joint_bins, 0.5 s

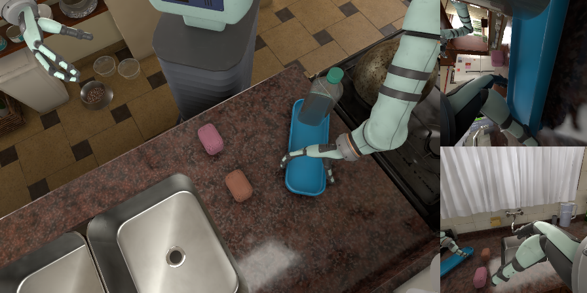R joints 59 68 -13 127 -108 69 -126, 421 -95 315, -11 80 -59, 96 23 13, 81, tips 13 -10 103, 18 89 104, 3 90 105. L joints -53 129 18 93 -146 -50 -155, 456 408 36, 58 -7 -81, 11 99 -1, 81, tips 13 25 95, 18 -101 97, 3 -103 97. Torso joints 241. Camera 679 269 737, -32 -13 -94, -26 96 -4

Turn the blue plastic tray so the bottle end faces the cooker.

128 128 127 128 128 128 128 255 128 128 128 128 128 128 128 128 128 129 128 127 130 127 132 127 255 128 130 126 128 131 129 128 130 129 128
